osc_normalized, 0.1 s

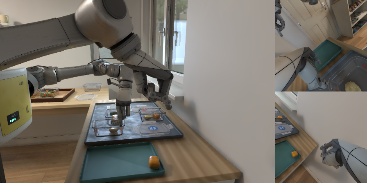R 644 -357 268, 0 0 -100, 95 30 0, 0, tips 27 85 103, 31 114 134, 5 43 70, -11 40 63. L 571 -2 101, -1 1 -100, 8 100 0, 35, tips 13 -15 134, 16 -86 135, 7 -47 80, -11 -44 71. Base. Camera 578 -747 402, 9 97 -22, 100 -9 0

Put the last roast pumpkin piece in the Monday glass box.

[0.000, 0.000, 0.000, 0.000, 0.000, 0.000, 1.00, 0.000, 0.000, 0.000, 0.000, 0.000, 0.000, 0.000, 0.000, 0.000, 0.000, 0.000, 0.000, 0.033, -0.064, 0.001, 0.004, -0.002, 0.111, 0.32, 0.000, 0.000, 0.000, 0.000, 0.000, 0.000, 0.000, 0.000, 0.000, 0.000, 0.000, 0.000, 0.000, 0.000, 0.000]
